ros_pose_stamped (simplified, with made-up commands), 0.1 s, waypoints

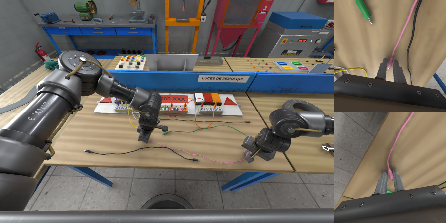R 372 -420 17, 16 -14 -98, 66 76 0, 17. L 456 117 16, 5 20 -98, -97 24 0, 17. Base. Head 0 49. Camera 129 -1 621, 66 0 -75, -1 -100 0
right_pose: {position: {x: 0.3716, y: -0.4205, z: 0.0167}, orientation: {x: 0.348, y: 0.932, z: -0.038, w: 0.098}}
right_gripper: {position: 0.0173}
left_pose: {position: {x: 0.4557, y: 0.1165, z: 0.0161}, orientation: {x: -0.615, y: 0.782, z: 0.064, w: 0.082}}
left_gripper: {position: 0.0172}
base: {forward: 0.0000, left: 0.0000, turn_left: 0.000}
head: {pan: -0.008, tilt: 0.850}

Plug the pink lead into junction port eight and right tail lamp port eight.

right_pose: {position: {x: 0.3714, y: -0.4207, z: 0.0119}, orientation: {x: 0.344, y: 0.933, z: -0.033, w: 0.097}}
left_pose: {position: {x: 0.4548, y: 0.1163, z: 0.0119}, orientation: {x: -0.614, y: 0.782, z: 0.064, w: 0.082}}
head: {pan: -0.002, tilt: 0.853}
